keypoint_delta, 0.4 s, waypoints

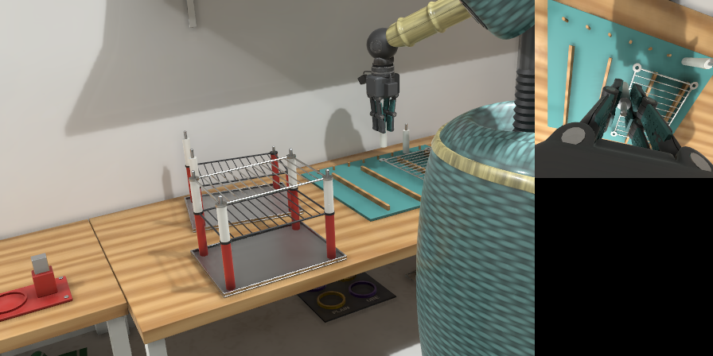R 295 499 1657, 0 100 1, 91 0 41, 15. Base. Camera 651, -3 36 93, 100 8 0

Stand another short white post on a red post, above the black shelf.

R379469409514500505485500493 B500500500
